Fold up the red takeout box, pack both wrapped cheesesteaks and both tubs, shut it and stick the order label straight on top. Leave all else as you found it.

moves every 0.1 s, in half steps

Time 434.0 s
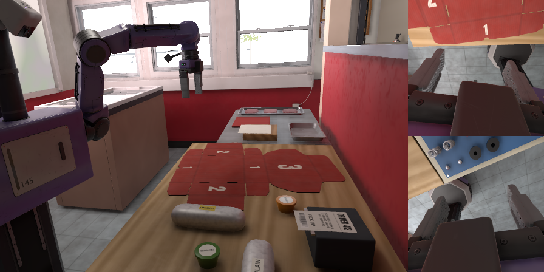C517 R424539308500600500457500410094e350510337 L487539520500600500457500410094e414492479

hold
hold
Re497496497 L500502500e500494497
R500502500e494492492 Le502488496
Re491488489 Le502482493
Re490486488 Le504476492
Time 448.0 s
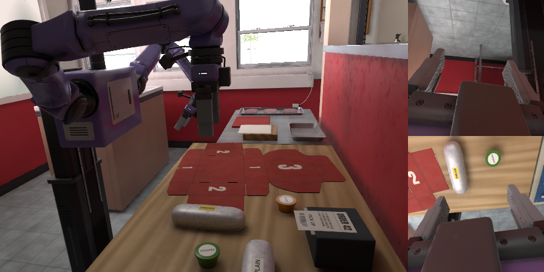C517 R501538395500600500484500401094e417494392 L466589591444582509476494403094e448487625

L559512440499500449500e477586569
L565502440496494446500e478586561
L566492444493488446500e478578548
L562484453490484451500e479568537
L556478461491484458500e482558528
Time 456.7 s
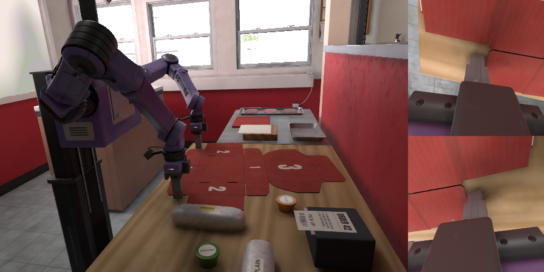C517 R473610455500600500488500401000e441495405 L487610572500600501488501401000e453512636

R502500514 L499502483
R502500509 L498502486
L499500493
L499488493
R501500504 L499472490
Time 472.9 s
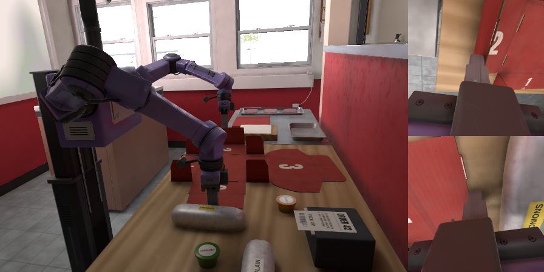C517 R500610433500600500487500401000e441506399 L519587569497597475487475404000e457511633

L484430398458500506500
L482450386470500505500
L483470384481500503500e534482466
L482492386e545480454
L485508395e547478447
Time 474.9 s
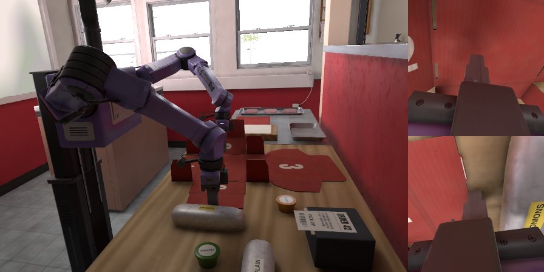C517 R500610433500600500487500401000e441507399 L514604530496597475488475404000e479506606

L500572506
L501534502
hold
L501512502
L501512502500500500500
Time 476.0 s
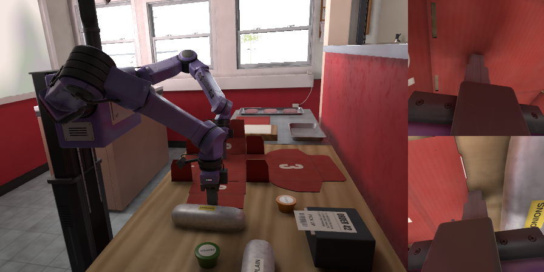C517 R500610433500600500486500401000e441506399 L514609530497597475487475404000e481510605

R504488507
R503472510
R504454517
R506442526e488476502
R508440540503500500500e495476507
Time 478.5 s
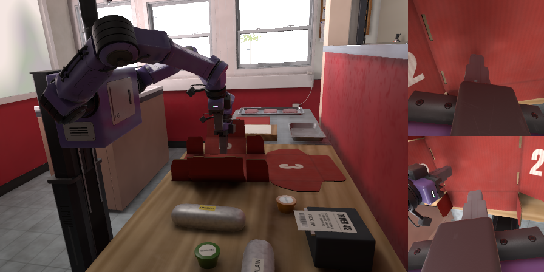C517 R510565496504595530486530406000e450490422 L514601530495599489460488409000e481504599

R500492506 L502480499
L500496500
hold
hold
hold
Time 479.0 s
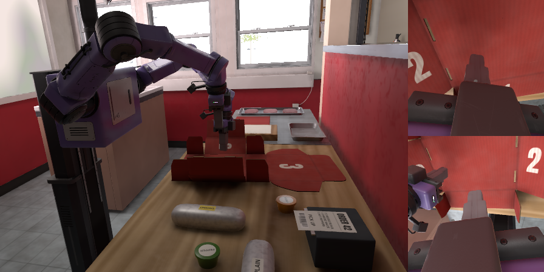C517 R510564496503597526486526404000e451488425 L514599529495600492453491412000e481503598

hold
R498500501
hold
hold
R466510497499472498500 L498502491500520497540e504510499
R434522493497442497500 L497502481502540496540e509516489
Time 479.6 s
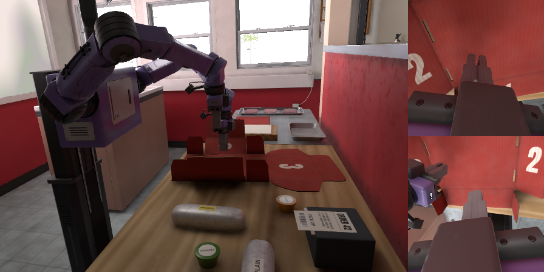C517 R506565496502597525496525403000e451488424 L514599529496600493447492416021e481503598

R413530490497424497500 L495502475502554496540e513520484
R410530487496420498500 L495502473502556496540e511516482
R412528488496420498500 L496502474502556496540e510514481
R412530488495420497500 L496502477502556496520e510514481
R412530488496422498500 L495502475502556496500e510514481
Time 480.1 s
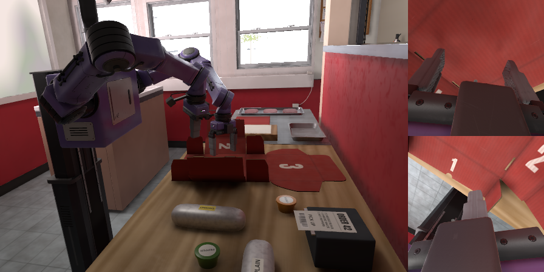C517 R486572493490598519555522420000e449494415 L514599523496600496415495447094e484507594

R413530487496422498500 L495502475502556496500e510514481
R415530486496422498500 L496502474502556496500e509514479
R415530486496422498500 L498502476502554496500e507512481
R417536486496424498500 L495502475502554496500e507514481
R425546485496430498500 L495504475502554496500e507514484
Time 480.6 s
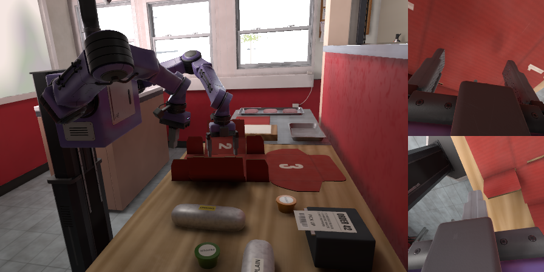C517 R466580490483598507593518467000e448499411 L513600517498600499401498490094e486510589

R445564484496448498500 L496514477502550496500e509520482
R466578484499470498500 L497526481500542497500
R486586486500488500500e519548497 L499540490502526499500
R494582487500496500500e517546499 L499544496
R499556490e512536498 L500532500
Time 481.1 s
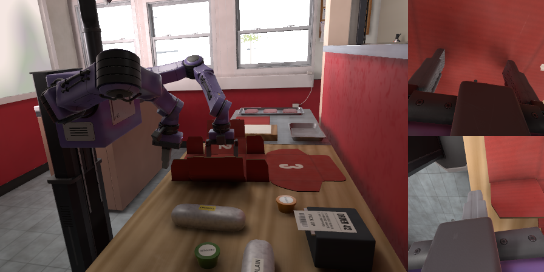C517 R460598486483598503597518486000e452508410 L512607514500600501401500514094e488516586

Re504514499 L500514500
hold
hold
hold
hold
hold
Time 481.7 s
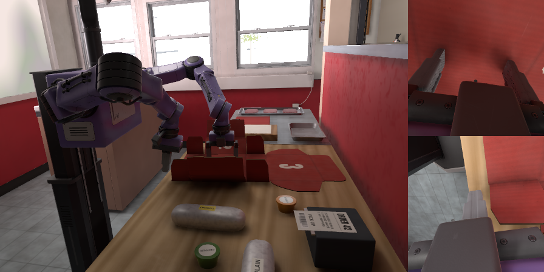C517 R460599486483599503597517486000e453510410 L512608514500600501401500514094e488516585

R501500502
hold
L500500500
hold
hold
R504500499 L500516500
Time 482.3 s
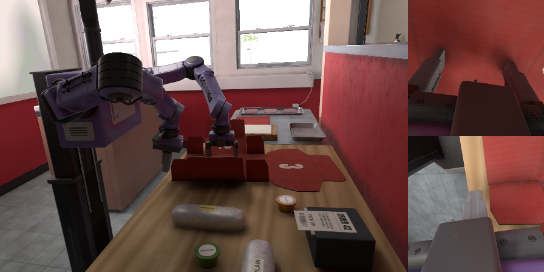C517 R460599486483599503597517486000e453510410 L512608514500600501401500514094e488516585

R507498499 L498528501
R516494497 L498526501
R525488495
R535472492
R542458491
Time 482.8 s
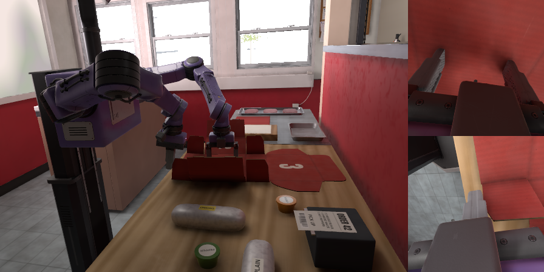C517 R464596485483599503597517486000e453509410 L512609514500600500401500514094e488517585

R552452490e492484499
R559454489e494488500
R568460490e500492503
R570470490e504494507
R573480490e509502511
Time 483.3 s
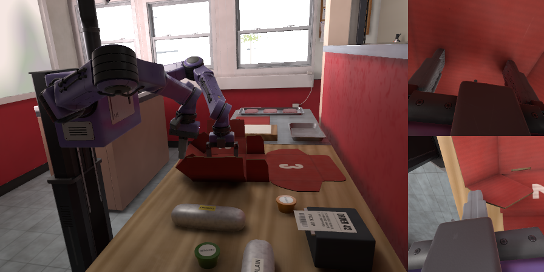C517 R477587483482598503597518486000e452506410 L512609514500600500401500514094e488517585

R576490491
R577502492
R577512492
R573522493
R572524492
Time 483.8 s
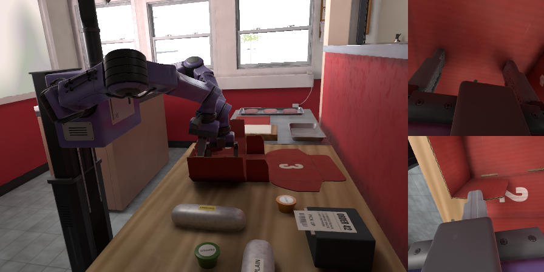C517 R493588482482598503597518486000e456508415 L512609514500600500401500514094e488517585

R579500485e518514521
R590472479499500496500e515506521
R604462475499500490500e515502524
R611472477497500484500e517504530
R618486479498500479500e521512534
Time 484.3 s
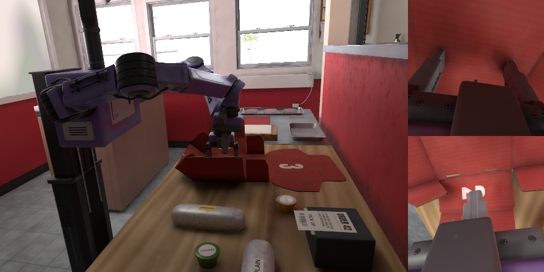C517 R515583478489599502598511486000e460510421 L512609514500600500401500514094e488517585

R622494480495500475500e522518539
R624498479496500474500
R624500479495500473500
R622502480495500473500
R618510481496500474500
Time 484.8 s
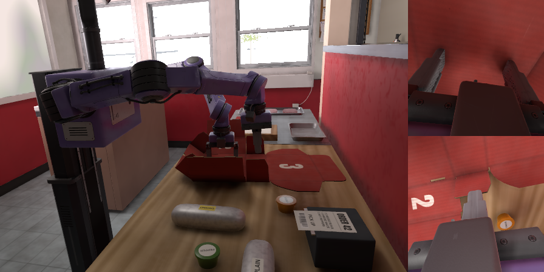C517 R543582474509600499599491486000e466515432 L512609514500600500401500514094e488517585

R595536485498500479500
R565564490497500484500e517554535
R535586494
R514590498
R496564501
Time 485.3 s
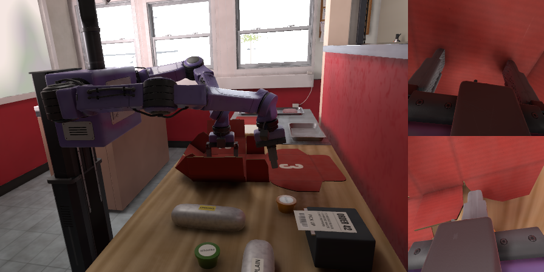C517 R554597472517599497598483486000e469526441 L512609514500600500401500514094e488517585

R481526506
R471488503
R464468504 L498522501500500500500
R457458508
R450454509
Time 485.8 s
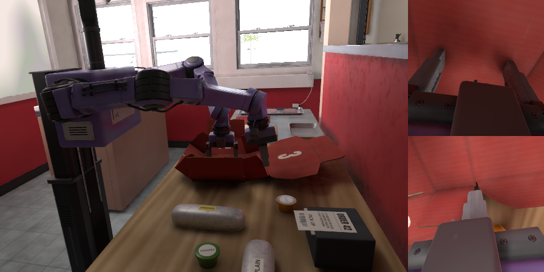C517 R546593473518598497597482486000e467521433 L512609514500600500401500514094e488517585

R441456511e477456454
R437464512e474464454
R431476514
R429486515
R429500518
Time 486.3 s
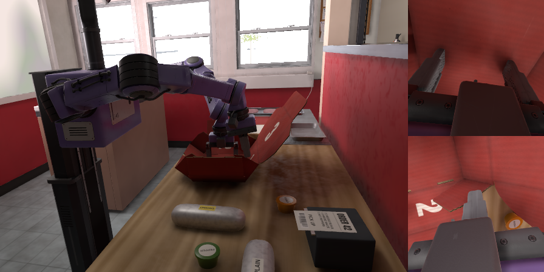C517 R530585476519598497597481486000e461511423 L512609514500600500401500514094e488517585

R429512518
R430526517e486490480
R438532513e489500481
R460528508
hold
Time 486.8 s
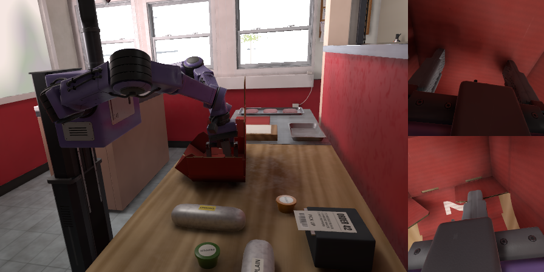C517 R516590479518598497597482486000e458508418 L512609514500600500401500514094e488517585

hold
R503504500
hold
L498516501500500500476
L498478510
L496434519e487462532
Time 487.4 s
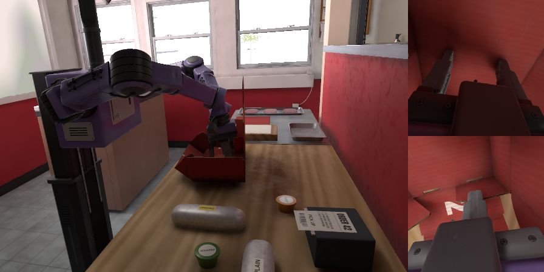C517 R516590479517599498597483486000e458508418 L512607515500600500401500514070e488517585

L497392524e479444544
L494378526e475440545
L486384536e469440553
L477398551e462448564
L458430575e455464583
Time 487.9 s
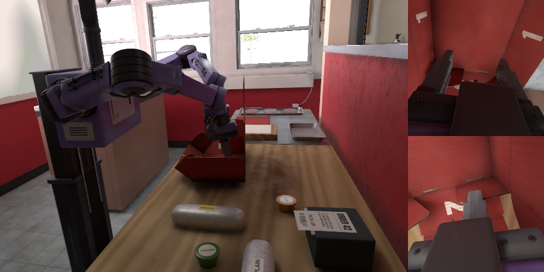C517 R516590479517599498597483486000e458508418 L509582524501600500401501514070e482504597

L445462593e448484599
L436488604e441500607
L436500604e438514603
L449520588e448526584
L466536565e462532561
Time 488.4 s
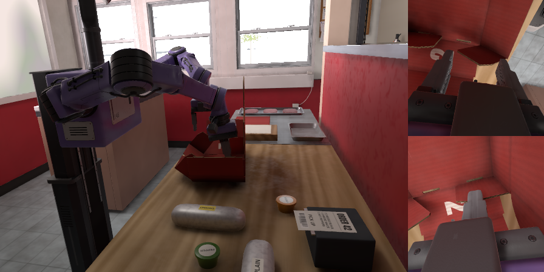C517 R516590479517598497597483486000e458508418 L495581545501600499401501514070e468504620

L493544538
L514538514
L538518499
L552504490
L561498488
